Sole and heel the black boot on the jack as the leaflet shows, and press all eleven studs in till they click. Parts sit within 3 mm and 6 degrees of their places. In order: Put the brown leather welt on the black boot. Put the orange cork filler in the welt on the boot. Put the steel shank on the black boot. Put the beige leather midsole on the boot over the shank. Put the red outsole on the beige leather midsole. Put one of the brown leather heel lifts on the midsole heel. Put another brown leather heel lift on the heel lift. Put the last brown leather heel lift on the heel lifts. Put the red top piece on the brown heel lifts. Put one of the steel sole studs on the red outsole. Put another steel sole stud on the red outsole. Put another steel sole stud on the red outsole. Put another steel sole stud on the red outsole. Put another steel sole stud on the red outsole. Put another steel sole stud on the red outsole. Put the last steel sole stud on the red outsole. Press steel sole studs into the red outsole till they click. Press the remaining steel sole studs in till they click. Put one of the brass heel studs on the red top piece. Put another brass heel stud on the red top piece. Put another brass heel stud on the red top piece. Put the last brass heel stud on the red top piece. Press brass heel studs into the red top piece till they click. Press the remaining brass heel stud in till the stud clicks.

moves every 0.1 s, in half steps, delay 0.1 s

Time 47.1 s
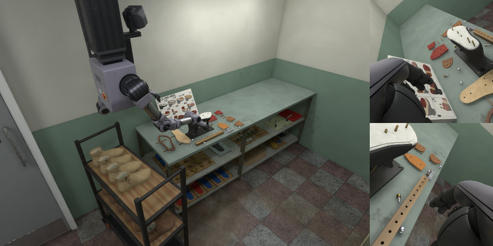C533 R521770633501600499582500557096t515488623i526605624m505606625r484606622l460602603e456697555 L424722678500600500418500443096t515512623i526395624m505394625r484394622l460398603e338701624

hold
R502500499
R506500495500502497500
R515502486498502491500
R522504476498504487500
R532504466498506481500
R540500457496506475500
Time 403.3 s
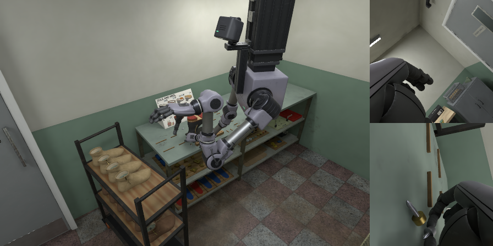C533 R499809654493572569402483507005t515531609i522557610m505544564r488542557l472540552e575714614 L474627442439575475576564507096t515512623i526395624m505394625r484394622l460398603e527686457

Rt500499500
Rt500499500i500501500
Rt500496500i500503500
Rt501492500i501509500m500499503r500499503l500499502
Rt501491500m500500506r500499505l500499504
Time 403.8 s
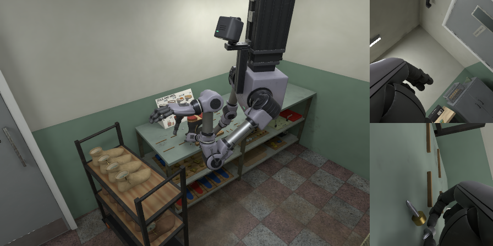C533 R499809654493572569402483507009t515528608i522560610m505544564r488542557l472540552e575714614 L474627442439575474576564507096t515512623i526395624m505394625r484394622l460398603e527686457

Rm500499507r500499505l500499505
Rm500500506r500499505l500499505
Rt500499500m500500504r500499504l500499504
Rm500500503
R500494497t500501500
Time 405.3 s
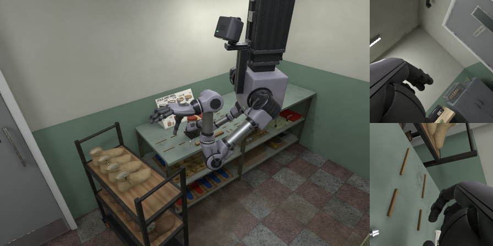C533 R499782653481580557403492479015t516525609i523567610m505543574r489540566l473538559e602707626 L474627442439575475576564507096t515512623i526395624m505394625r484394622l460398603e527686457

R500502500489466488500
R501518502489468488500
R501540502488468487500
R500558500488468487500
R499566498487468490500
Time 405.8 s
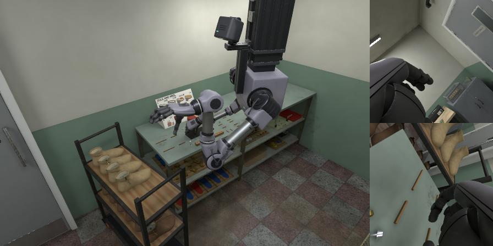C533 R499784653475588541413498451015t516525609i523567610m505543574r489540566l473538559e601703634 L474628442439575475576564507096t515512623i526395624m505394625r484394622l460398603e527686457

R500568500487470490500
R500562500490474490500
R499548498492482493500
R500532497495488496500
hold
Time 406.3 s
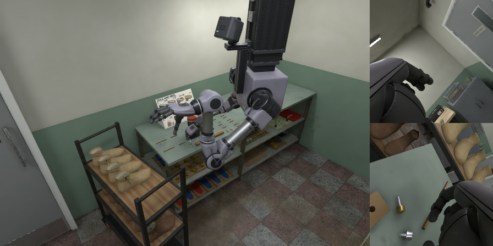C533 R498801652474593527427499432015t516525609i523567610m505543574r489540566l473538559e586704637 L474627442439575474576564507096t515512623i526395624m505394625r484394622l460398603e527686457

hold
R500500500499500498500
hold
hold
R492492489
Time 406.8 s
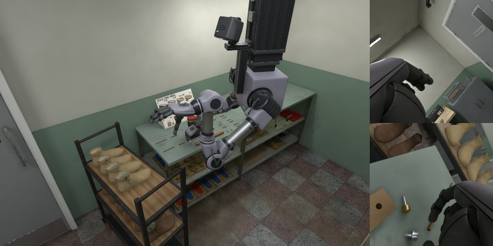C533 R498802652474593526428499431015t516525609i523567610m505543574r489540566l473538559e585704637 L474627442439575474576564507096t515512623i526395624m505394625r484394622l460398603e527686457

R483482475500498500500
R474470459500496500500
R466462448500494500500
R458456439500494500500
R455452434500492500500
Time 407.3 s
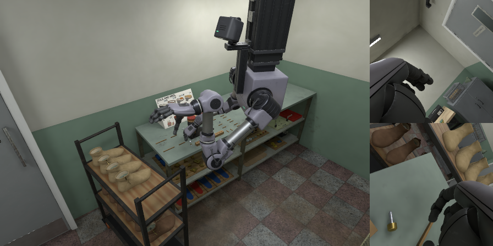C533 R494796645474593525430499429015t516525609i523567610m505543574r489540566l473538559e587706634 L474627442439575474576564507096t515512623i526395624m505394625r484394622l460398603e527686457

R458454439498494501500
R464462449498494501500
R474470459500496500500
R480478470500496500500
R491490484
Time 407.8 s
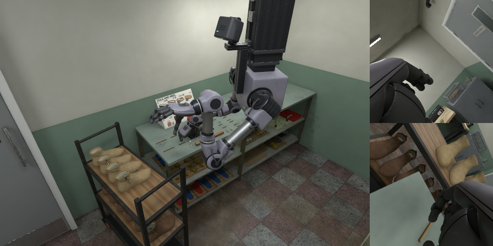C533 R484785630472593524434499425015t516525609i523567610m505543574r489540566l473538559e585709627 L474627442439575474576564507096t515512623i526395624m505394625r484394622l460398603e527686457

R496496495
hold
hold
hold
R500510500e500510500 L500510500e500510500
R500526500e500528500 L500526500e500526500
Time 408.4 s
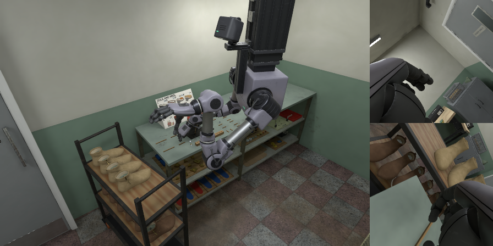C533 R483784629472593523434499425015t516525609i523567610m505543574r489540566l473538559e585709627 L474627442439575475576564507096t515512623i526395624m505394625r484394622l460398603e527686457

R500544500e499542498 L500544500e503544500
R500552500e498546497 L500552500e507552500
R500554500e496546495 L500554500e509554498
R500548500e499544498 L500546500e504548499
R500534500e504542502 L500534500e493534500
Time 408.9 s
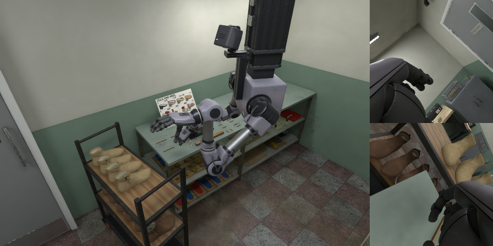C533 R483796629472593523434499425015t516525609i523567610m505543574r489540566l473538559e584719626 L474639442439575474576564507096t515512623i526395624m505394625r484394622l460398603e529697457

R500514500e506528505 L500516500e488516501
hold
hold
hold
hold
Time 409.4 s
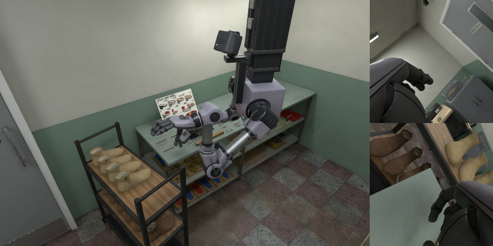C533 R483799629472593523434499425015t516525609i523567610m505543574r489540566l473538559e585724627 L474642442439575474576564507096t515512623i526395624m505394625r484394622l460398603e527701457

R509504516
R521506534500498500500
R536508558
R544508567500496500500
R545508566
R538508557500498500500
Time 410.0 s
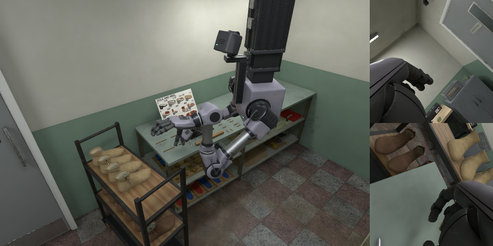C533 R490801640471593523436499423015t516525609i523567610m505543574r489540566l473538559e589718639 L474643442439575475576564507096t515512623i526395624m505394625r484394622l460398603e527701457

R526506541500498500500
R516504528
hold
R504502502
R502500499
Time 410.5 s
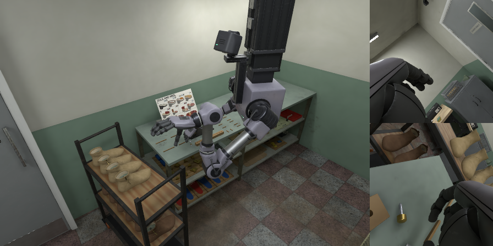C533 R495802648471593522437499423015t516525609i523567610m505543574r489540566l473538559e590714644 L474643442439575475576564507096t515512623i526395624m505394625r484394622l460398603e527701457

hold
R500500503
R503504508506506498500
R508510514509514496500
R512516516511518494500
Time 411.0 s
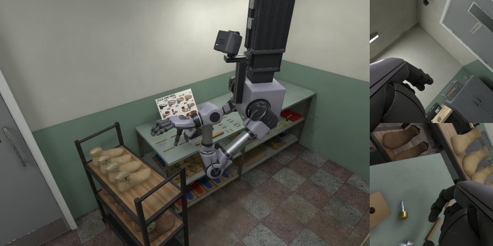C533 R496802649473593525435502424015t516525609i523567610m505543574r489540566l473538559e591714643 L474643442439575475576564507096t515512623i526395624m505394625r484394622l460398603e527701457

R510520520512518493500
R507524515509512496500
R502526509506506498500
R501522504
R500512503
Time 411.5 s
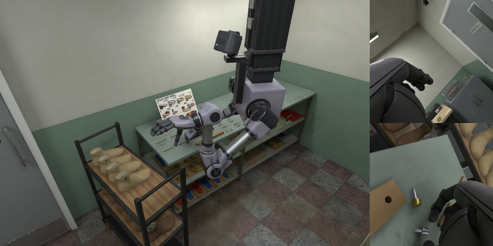C533 R498808653480592534427509432015t516525609i523567610m505543574r489540566l473538559e591718638 L474643442439575474576564507096t515512623i526395624m505394625r484394622l460398603e527701457

R500504500
R500502500
hold
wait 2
R500502500
R500506500
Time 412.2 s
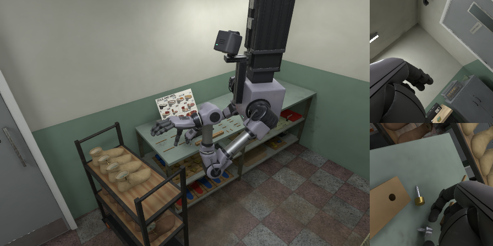C533 R498809653480592535427509432015t516525609i523567610m505543574r489540566l473538559e590719637 L474643442439575475576564507096t515512623i526395624m505394625r484394622l460398603e527701457

R500506500
R500506500
R500500500
Ri500501501
hold
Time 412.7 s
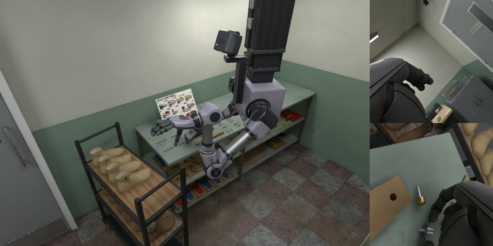C533 R498810653480592535427509432015t516526609i523567609m505543574r489540566l473538559e590719636 L474643442439575475576564507096t515512623i526395624m505394625r484394622l460398603e527701457

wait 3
Rt500503500i500498500
R501500502t500505500i500495500
hold
Ri500495500
Rt500502500i500495500
Ri500495500
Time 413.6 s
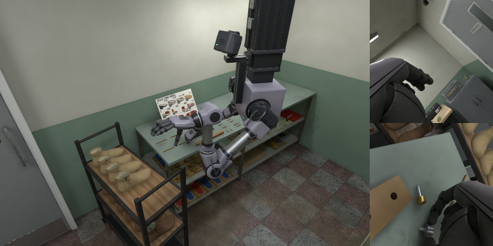C533 R498810654480592535427509432008t516530609i522562609m505543574r489540566l473538559e590719636 L474643442439575475576564507096t515512623i526395624m505394625r484394622l460398603e527701457

Rt500502500i500495500
Rt500503500i500495500
Rt500499500i500499500
R500502500t500502498i500498498m500500499
Rt501504497i500497497m500500497r500500497l500500497
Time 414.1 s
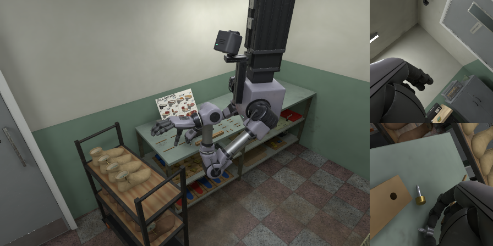C533 R498810653480592535427509432003t515532609i522556610m505543574r489540566l473538559e590719636 L474643442439575474576564507096t515512623i526395624m505394625r484394622l460398603e527701457

R500502500i500497498
Rt501505499i500496499m500500497r500500497
R498502501m500500497r500500497l500500498
Rm500500497l500500498
R500504500m500500497r500500497l500500498
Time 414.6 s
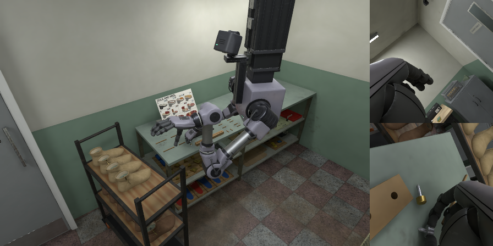C533 R498810654479592535427509432002t515533608i522556609m505543570r489540561l473538556e589719636 L474643442439575475576564507096t515512623i526395624m505394625r484394622l460398603e527701457

hold
Rt501504499m500500497r500501498l500501498
R502502499
hold
Rm500501499r500501499l500501499
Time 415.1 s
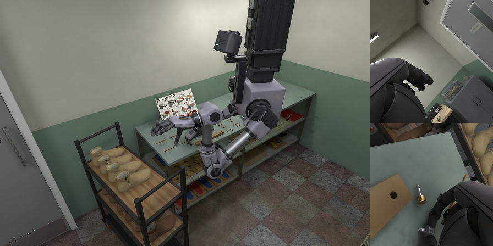C533 R498810654479592535427509432002t515533608i522556609m505543566r488541559l473538553e589719636 L474643442439575475576564507096t515512623i526395624m505394625r484394622l460398603e527701457

hold
hold
hold
R502490499
R502474499500502500500
R502454499502506503500
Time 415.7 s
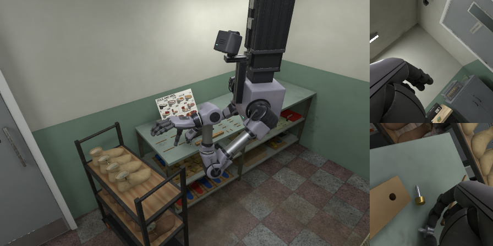C533 R498808653480592535427509433003t515533608i522556610m505544565r488542558l472539552e591718637 L474643442439575475576564507096t515512623i526395624m505394625r484394622l460398603e527701457

R500438497505510504500
R502424496508520504500
R499412496512528506500
R499408496514532509500
R499406498517534509500
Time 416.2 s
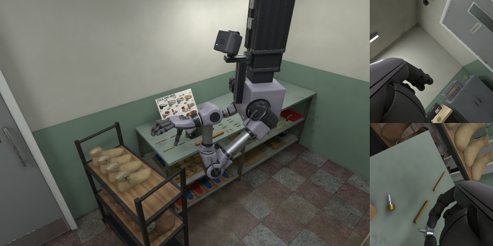C533 R498790653483588544417510446003t515533608i522556610m505544565r488542558l472539552e599715640 L474643442439575475576564507096t515512623i526395624m505394625r484394622l460398603e527701457

R501406502517536509500
R505410506517536509500
R517414515517536509500
R528420527516534508500
R544430542516534508500
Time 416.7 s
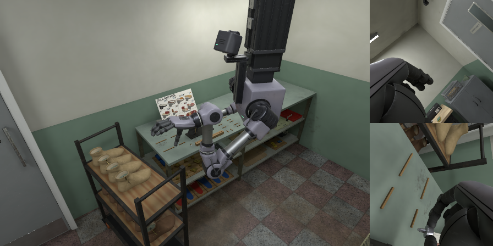C533 R502765656493579561403508478003t515533608i522556610m505544565r488542558l472539552e607708645 L474643442439575475576564507096t515512623i526395624m505394625r484394622l460398603e527701457

R557442555516534508500
R568456564518534507500
R572466568518536507500
R564478562516534508500
R559484558516534508500
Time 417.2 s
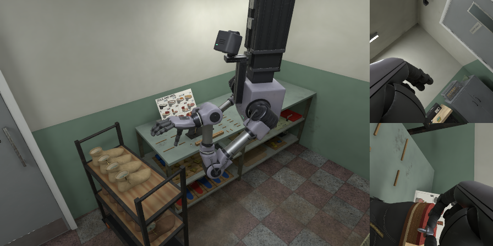C533 R517754670506571570400503505003t515533608i522556610m505544565r488542558l472539552e609690660 L474643442439575475576564507096t515512623i526395624m505394625r484394622l460398603e527701457

R556492553518536507500
R550496550518538507500
R547500545516538508500
R544500544516536508500
R544502544518536507500
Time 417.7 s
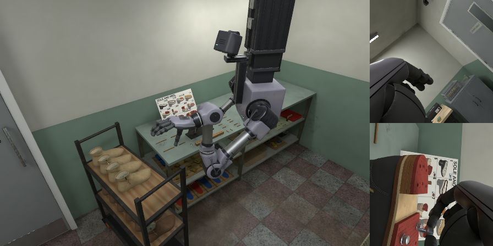C533 R531752684525562574408491539003t515533608i522556610m505544565r488542558l472539552e612687661 L474643442439575475576564507096t515512623i526395624m505394625r484394622l460398603e527701457

R546502543518534507500
R546502543516534508500
R546500548516534508500
R544502544516532508500
R541504541515530506500
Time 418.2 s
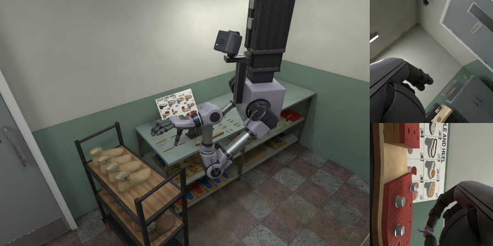C533 R544752695543554572425478562003t515533608i522556610m505544565r488542558l472539552e612692657 L474643442439575475576564507096t515512623i526395624m505394625r484394622l460398603e527701457

R531516531511524504500
R523528523508516504500
R511532512504508502500
R505526504
R500514500
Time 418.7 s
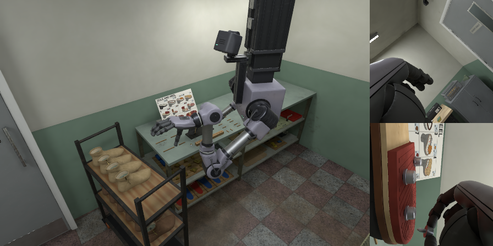C533 R549757700551551569434472570003t515533608i522556610m505544565r488542558l472539552e612698653 L474643442439575474576564507096t515512623i526395624m505394625r484394622l460398603e527701457

hold
hold
Ri500496497
hold
hold
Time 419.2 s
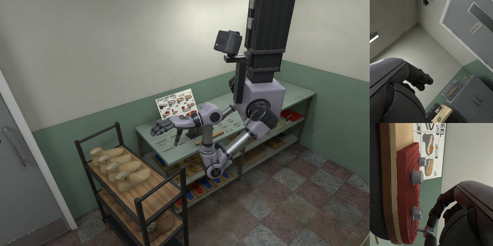C533 R549759700551551569434472570003t515533608i522556609m505544565r488542558l472539552e612699651 L474643442439575475576564507096t515512623i526395624m505394625r484394622l460398603e527701457

R498502501
R498504501
R498504501
R500504500
hold
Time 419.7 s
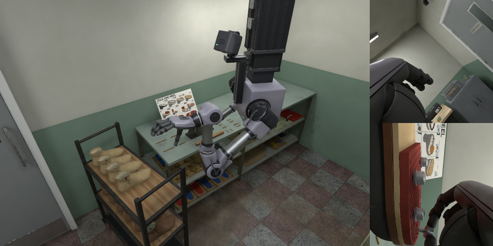C533 R549759700551551569434472570003t515532608i522555609m505544565r488542558l472539552e612700651 L474643442439575474576564507096t515512623i526395624m505394625r484394622l460398603e527701457

hold
R500502500
hold
R500502500
R498502501
hold
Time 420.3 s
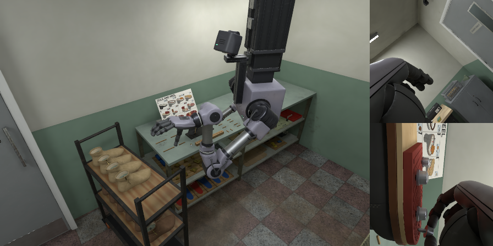C533 R549760700551551569434472570003t515532608i522555609m505544565r488542558l472539552e612701650 L474643442439575474576564507096t515512623i526395624m505394625r484394622l460398603e527701457

R500502500
R500504500
R498504497
R496504495
R496502495
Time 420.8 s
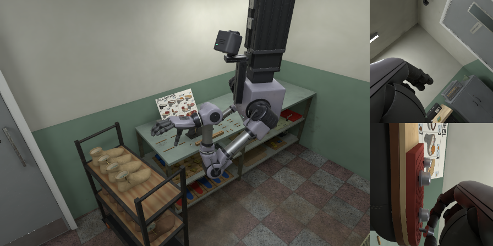C533 R549761700551551569434472569003t515532608i522555609m505544565r488542558l472539552e612702649 L474643442439575474576564507096t515512623i526395624m505394625r484394622l460398603e527701457

R498502497
R498502497
hold
hold
hold
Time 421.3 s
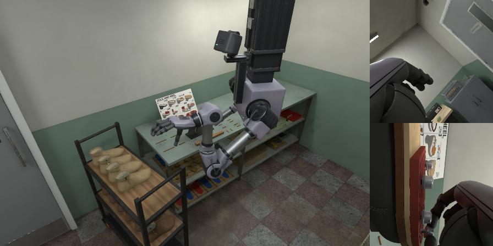C533 R548761699551551569434472570003t515532609i522555609m505544565r488542558l472539552e611703648 L474643442439575474576564507096t515512623i526395624m505394625r484394622l460398603e527701457

Rt501502499i500498499
Rt500501500i500499500
Rt500499500i500501500
hold
Rt500499500i500501500
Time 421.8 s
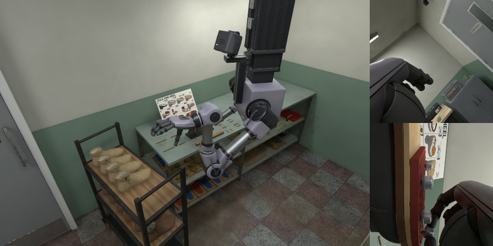C533 R548761699551551569434472569005t515531609i522557609m505544565r488542558l472539552e611703648 L474643442439575475576564507096t515512623i526395624m505394625r484394622l460398603e527701457

Rt500499500i500502500
Rt500494501i500506500
Rt500492501i501510500m500499504r500499504l500499503
Rt501495500m500500506r500499505l500499505
Rt501499499m500500506r500499506
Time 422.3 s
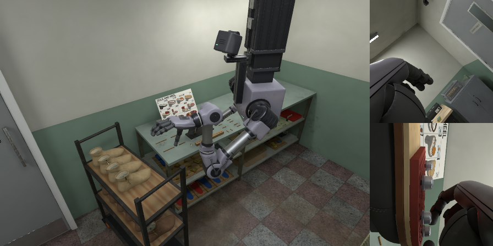C533 R548761699551551569434472569016t515524610i523566609m505544568r489541561l473538555e611703648 L474643442439575474576564507096t515512623i526395624m505394625r484394622l460398603e527701457

Rm500500505r500499505l500499504
Rm500500504l500499503
hold
hold
R499496498
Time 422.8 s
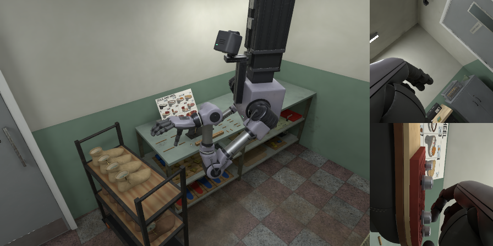C533 R548761699551551569434472569016t516525609i523567609m505544574r489540566l473537559e611703648 L474643442439575474576564507096t515512623i526395624m505394625r484394622l460398603e527701457

R499488498
R500476497
R506464498
R510458497
R516462501
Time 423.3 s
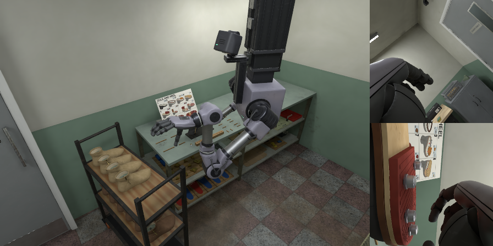C533 R549755699551551569434472569016t516525609i523567609m505544574r489540566l473537559e612699652 L474643442439575475576564507096t515512623i526395624m505394625r484394622l460398603e527701457

R516474501
hold
hold
hold
hold
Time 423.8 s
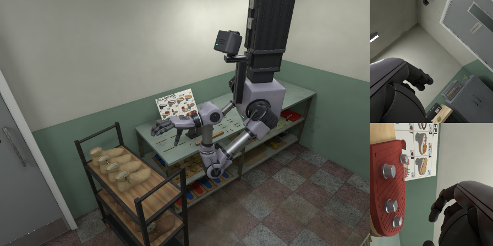C533 R551751699551551569434472569016t516525609i523567609m505544574r489540566l473537559e613691658 L474643442439575474576564507096t515512623i526395624m505394625r484394622l460398603e527701457

R491498482494492495500
R481498462489482488500
R471498442481472482500
R467498430476466478500
R460494417471458472500
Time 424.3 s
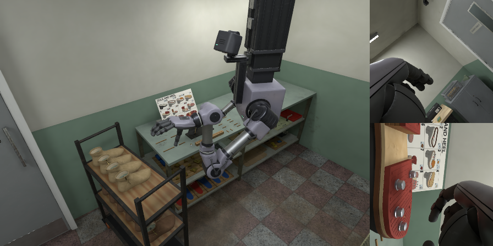C533 R546751690546554571422485561016t516525609i523567609m505544574r489540566l473537559e614690657 L474643442439575474576564507096t515512623i526395624m505394625r484394622l460398603e527701457

R457492410467452470500
R454490407465450467500
R455488411465450467500
R453490412466450468500
R455490411463450468500
